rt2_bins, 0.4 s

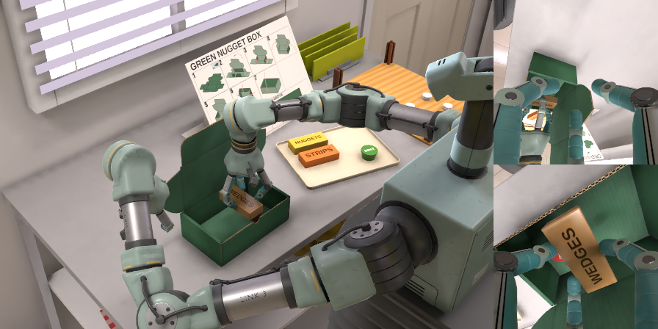R 527 55 106, 0 0 -100, 86 50 0, 53, tips 0 -33 146, 35 20 147, -28 13 145. L 524 323 219, 24 -34 -91, 56 81 -16, 45, tips 0 30 146, 27 -15 147, -26 -15 147. Base. Camera -322 890 1164, 55 -55 -63, -70 -71 0

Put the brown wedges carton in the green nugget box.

0 131 126 83 128 128 128 186 128 128 128 128 127 127 129 129 129 128 128 128 128 128 128 175 128 128 128 128 128 128 128 128 128 128 128 128
